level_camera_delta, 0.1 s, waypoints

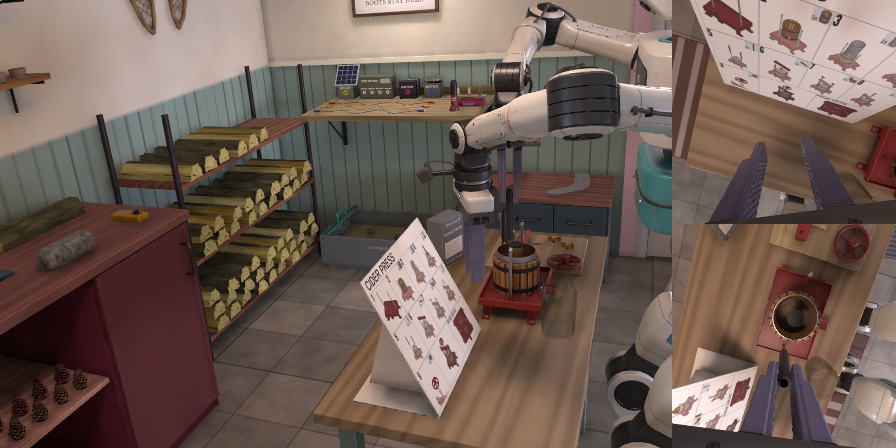R 333 507 1372, 0 100 1, 96 0 -27, 15. L 209 559 1132, 0 100 0, -2 0 100, 41. Base. Camera 1445, -3 36 93, 100 9 0

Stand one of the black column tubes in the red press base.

R497501481498500500492 L501499500500500500500 B500500500
